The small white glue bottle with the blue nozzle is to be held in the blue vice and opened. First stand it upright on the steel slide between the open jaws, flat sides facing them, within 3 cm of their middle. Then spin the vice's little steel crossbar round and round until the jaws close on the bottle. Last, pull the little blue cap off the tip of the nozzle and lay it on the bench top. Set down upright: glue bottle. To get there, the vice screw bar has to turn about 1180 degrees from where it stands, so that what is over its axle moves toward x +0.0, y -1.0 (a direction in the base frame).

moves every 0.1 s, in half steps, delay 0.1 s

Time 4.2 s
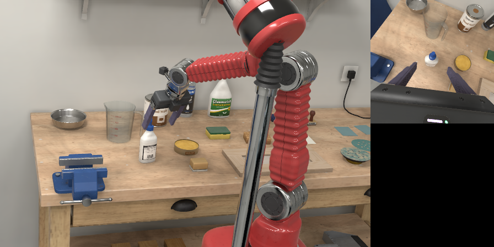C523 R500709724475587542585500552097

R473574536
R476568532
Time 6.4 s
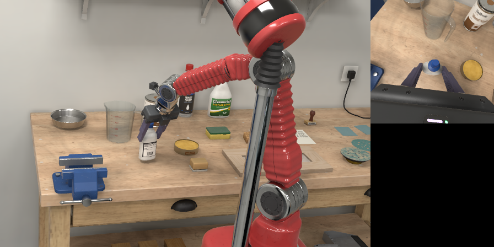C523 R492724733475587542585500552064

R472426454500504500500
R465426442500506500500
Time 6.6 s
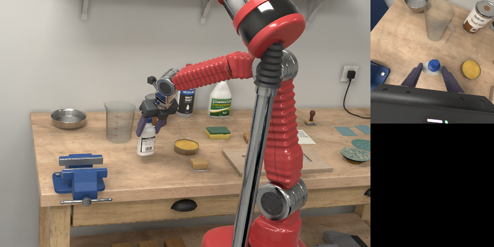C523 R490717729475587543586500551064

R460430432500508500500
R454432424501508502500
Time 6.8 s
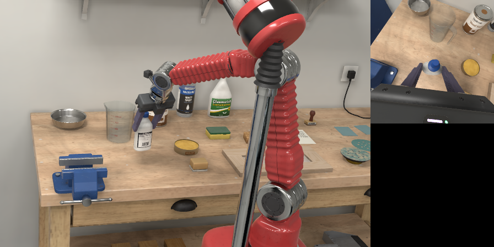C523 R487710723476587543587499549064

R453432419499508502500
R453436419500508500500
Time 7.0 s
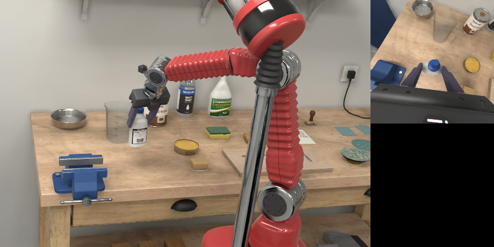C523 R482703716477587544589500546064

R452436421500508500500
R451444419500506500500
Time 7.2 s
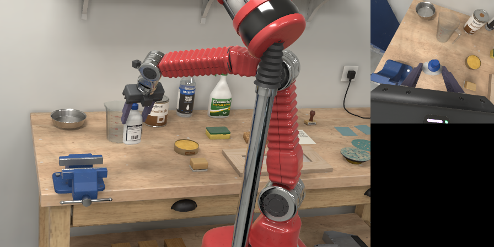C523 R478697708479587545590499544064

R450452416499506502500
R449466412500508500500
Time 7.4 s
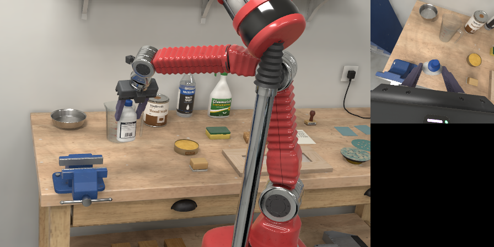C523 R473692699480587545591499542064

R448476409500508500500
R444486406500508500500
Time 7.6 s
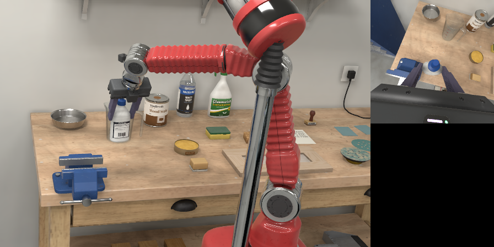C523 R468689691481587546592499539064

R445494404499508502500
R445498404499508502500
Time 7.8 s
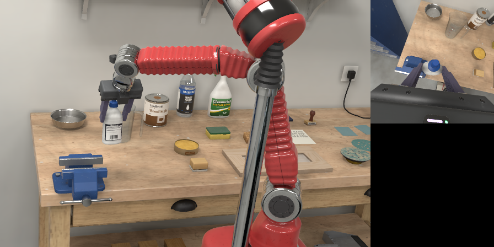C523 R462688681483587546593499536064

R445500404499506502500
R446500407500506500500
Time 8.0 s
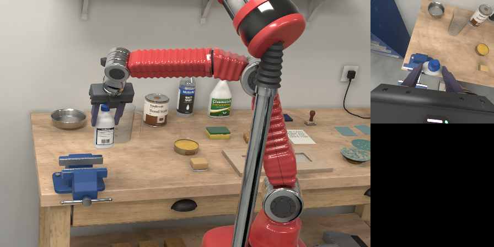C523 R456688672484587547594500533064

R450500414500506500500
R458500429500506500500
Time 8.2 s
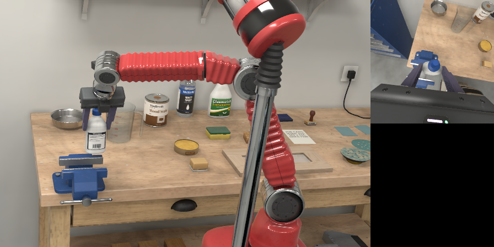C523 R451688663485587547595500531064

R468500447
R481498467499502502500
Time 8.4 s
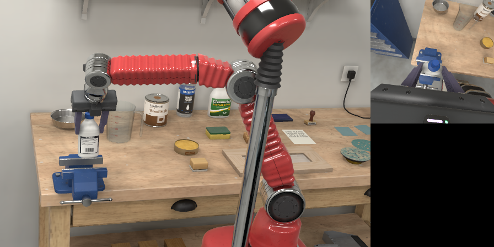C523 R447689656486587547596500529064

R492496485
hold
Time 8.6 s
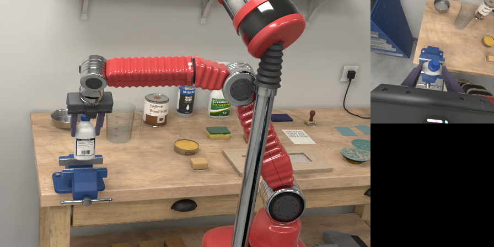C523 R445689653486587547596500529064

hold
R496504505
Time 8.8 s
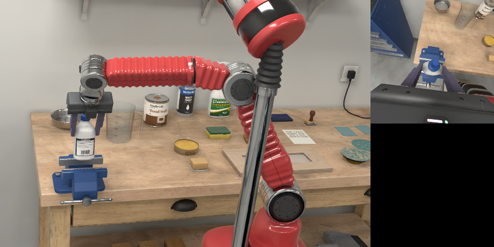C523 R445689653485587547596500529064

R495512511501502498500
R490530518
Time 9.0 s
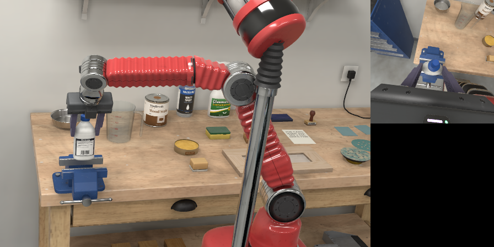C523 R445689653486587547596500529064

R490542520500502500500
R491558516
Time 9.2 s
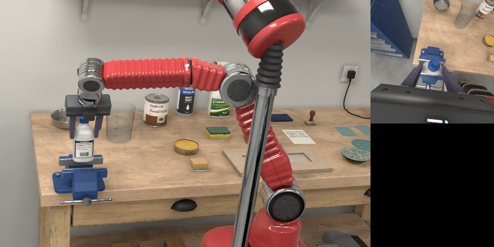C523 R444693655487587547596500528064

R493560508
R497562503
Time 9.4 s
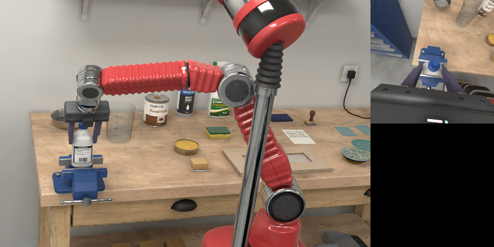C523 R443699657487587547596500527064

R498554499
R501542498
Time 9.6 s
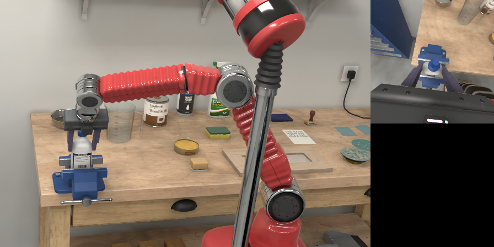C523 R442706657487587547596500527064

R501532498
R500520500
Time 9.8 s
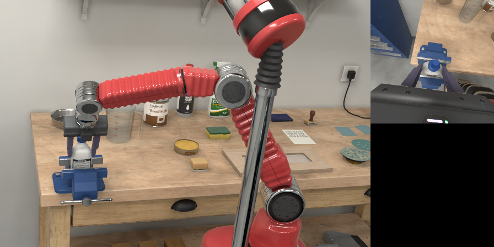C523 R442710657487587547596500527064

R500512500500502500528
R500502500
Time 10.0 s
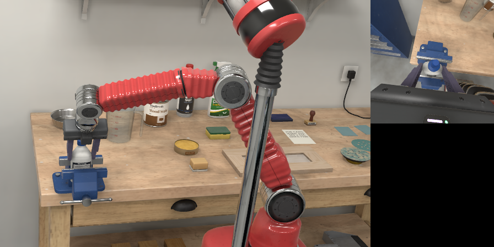C523 R442712657487587547596500527064

hold
hold
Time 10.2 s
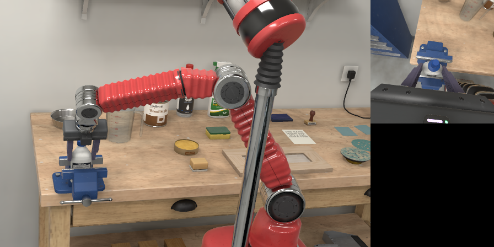C523 R442713657487587548596500527066

hold
hold
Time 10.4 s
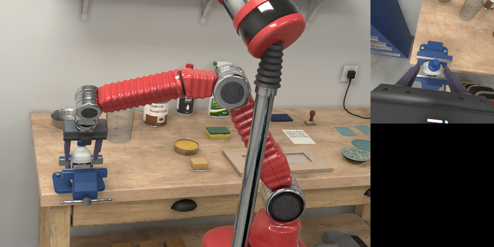C523 R442713657487587548596500527084

hold
hold
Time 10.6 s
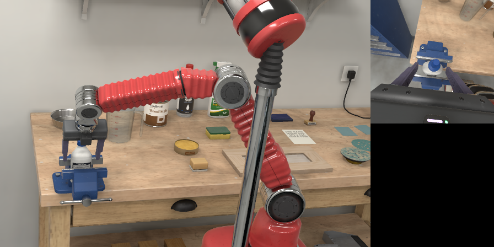C523 R442713657487587548596500527092

hold
hold
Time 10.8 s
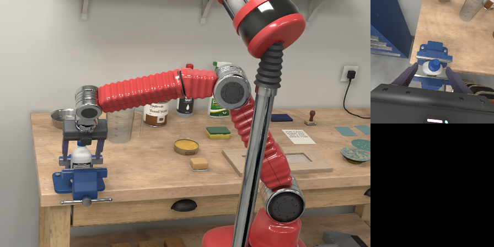C523 R442713657487587548596500527092

R503492490
R506486479
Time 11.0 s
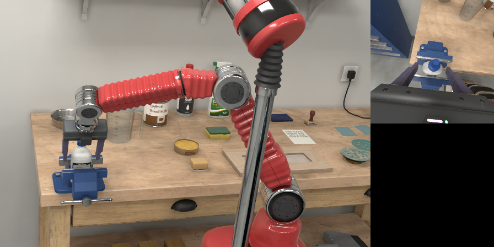C523 R442713657487587548596500527092

R512478460500498500500
R516474446502496499460
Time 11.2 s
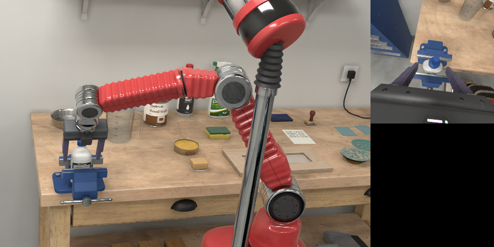C523 R443711655487587548596500527092

R518472441505490497460
R519478443507486496460
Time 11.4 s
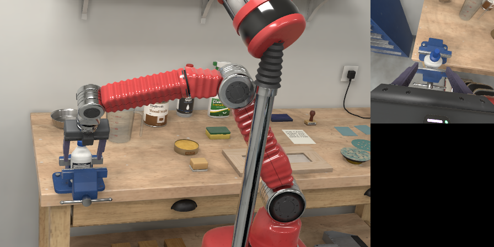C523 R445709649486587548596499528092

R517484455509480497500
R515492465512476495500
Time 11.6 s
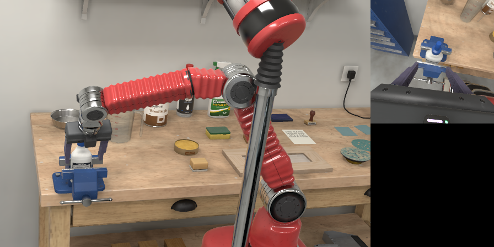C523 R447707643485585550594497534092

R513498477514470494460
R511502483514466494460
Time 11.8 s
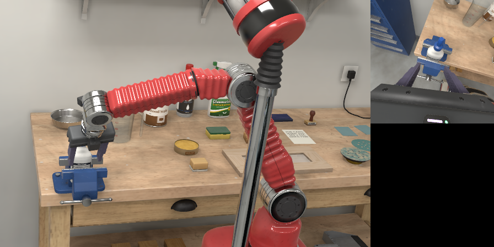C523 R448706640481583552591494542075

R510504488516464494460
R510504488516466494460
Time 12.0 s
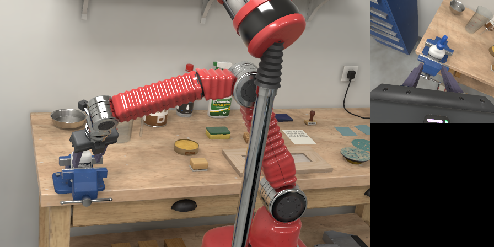C523 R449707639477581554585490552057

R510506488517466492460
R509508490517466492460
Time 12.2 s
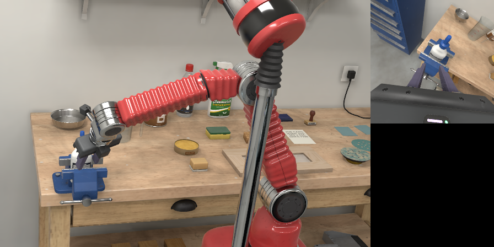C523 R450707638472578556578484561041

R507510492516464494464
R507510492516464494500
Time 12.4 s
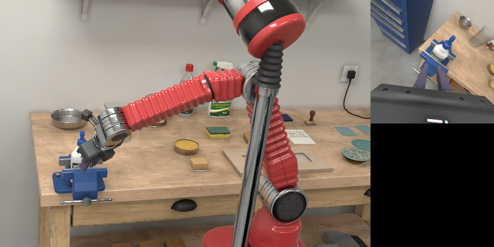C523 R451709637467575557569478569023

R506512493516466494500
R506514493518466495500
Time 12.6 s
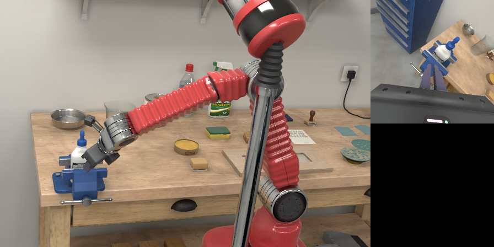C523 R451710636461573556559473576005

R506514495518466495500
R506514495517464492500
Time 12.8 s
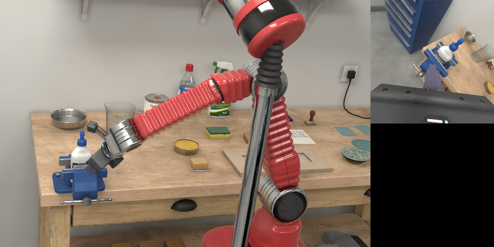C523 R452711636456570556550467580000

R506514495517466492500
R506516495516466494500
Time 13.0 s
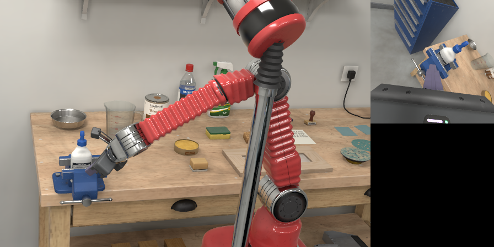C523 R452713635451568554538461584000

R506514493516468494500
R506512495514470494500
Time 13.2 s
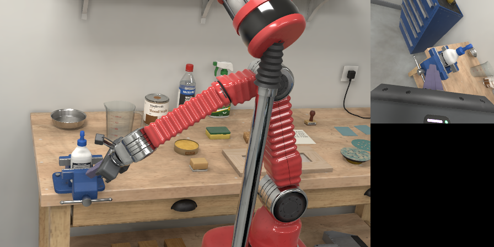C523 R453715635446566552528455585000

R504510495510476495500
R503506497507484498500
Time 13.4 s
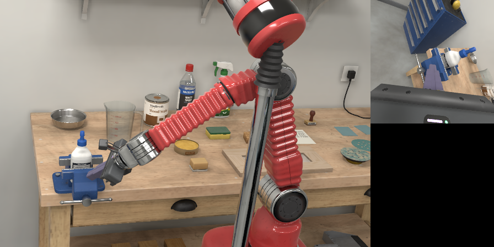C523 R453716634442564550518450585000

R501500498504492499500
hold
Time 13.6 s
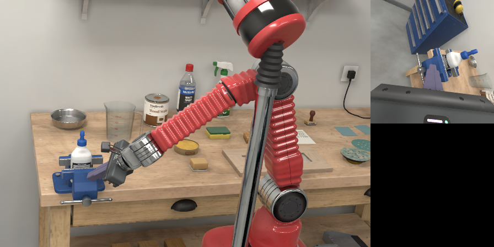C523 R453717634440564549514449585000

R500498500
hold
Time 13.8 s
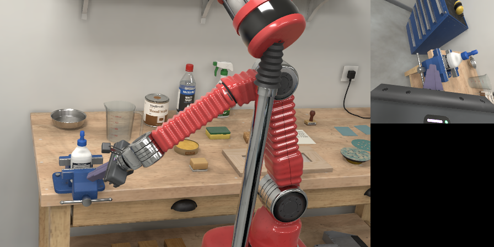C523 R453717634440563549513448584000

hold
R502510507
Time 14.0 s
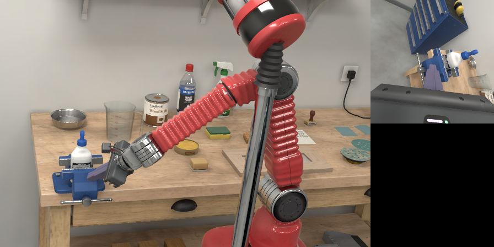C523 R453717634440564549513448584000

R506524514
R508544515
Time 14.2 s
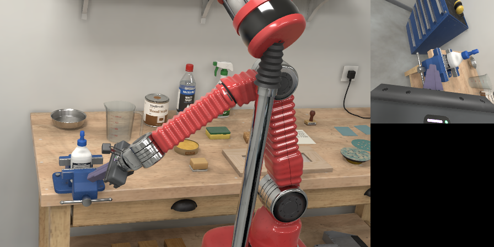C523 R454718634440564549514448584000

R512556510
R524560509
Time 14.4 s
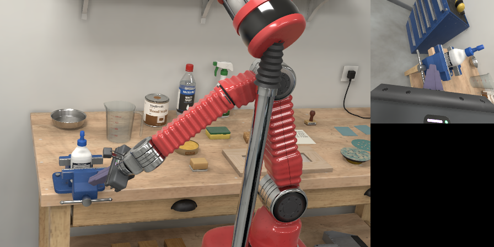C523 R454723636440564549514448584000

R536558511
R538566511
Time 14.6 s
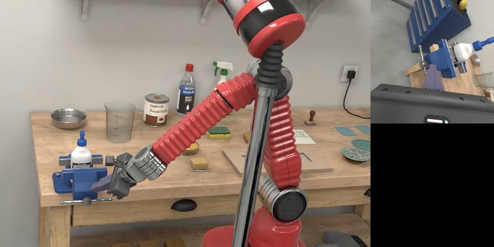C523 R457729637440563549514448584000

R531580509
R505596504
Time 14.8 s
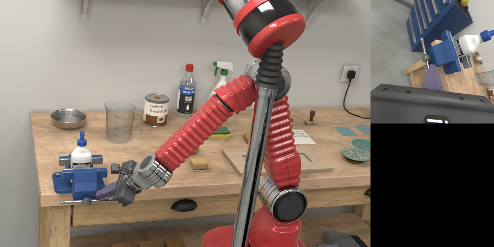C523 R460735638439563549514448584000

R480612498
R439592488
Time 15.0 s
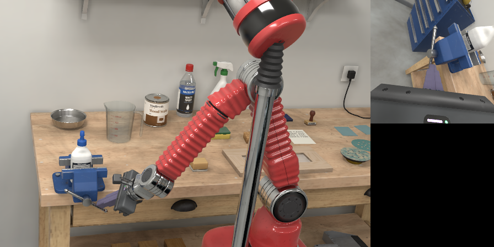C523 R460745637438562548514448584000

R411570482
R393516474
